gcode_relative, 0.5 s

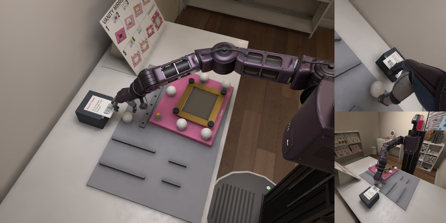R 689 -17 83, 0 0 -100, 98 17 0, 54, tips 13 6 104, 20 72 105, 6 73 105, -8 33 55, -18 33 50. Base. Camera 374 517 943, 15 -55 -82, -95 -32 4

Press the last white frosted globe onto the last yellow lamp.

G91 G1 X-0.1 Y-0.2 Z-2.1 A0.0 B0.0 C0.0 S54.5
